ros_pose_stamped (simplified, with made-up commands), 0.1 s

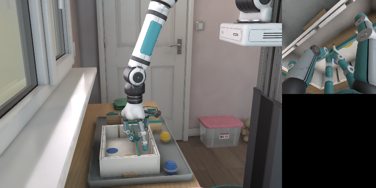R 558 223 806, 1 2 -100, 99 13 1, 2, tips 0 -8 145, 89 -29 145, 6 8 146, -6 8 146, -100 -32 140. Base. Camera 512 1178 1256, 2 -96 -27, -100 -2 -1
pose: {position: {x: 0.5581, y: 0.2227, z: 0.8057}, orientation: {x: -0.661, y: -0.750, z: -0.008, w: 0.003}}
gripper: {position: 0.0019}
thumb: {thumb_x: 0.0000, thumb_y: -0.0079, thumb_z: 0.1454}
index: {index_x: 0.0891, index_y: -0.0293, index_z: 0.1453}
middle: {middle_x: 0.0057, middle_y: 0.0076, middle_z: 0.1462}
ring: {ring_x: -0.0057, ring_y: 0.0076, ring_z: 0.1460}
little: {little_x: -0.1002, little_y: -0.0322, little_z: 0.1399}
base: {forward: 0.0000, left: 0.0000, turn_left: 0.000}

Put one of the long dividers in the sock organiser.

pose: {position: {x: 0.5578, y: 0.2229, z: 0.8046}, orientation: {x: -0.661, y: -0.750, z: -0.007, w: 0.003}}
gripper: {position: 0.0000}
thumb: {thumb_x: 0.0000, thumb_y: -0.0014, thumb_z: 0.1409}
index: {index_x: 0.0890, index_y: -0.0293, index_z: 0.1453}
middle: {middle_x: 0.0022, middle_y: 0.0016, middle_z: 0.1427}
ring: {ring_x: -0.0017, ring_y: 0.0011, ring_z: 0.1415}
little: {little_x: -0.1000, little_y: -0.0322, little_z: 0.1403}
base: {forward: -0.0001, left: 0.0000, turn_left: 0.000}
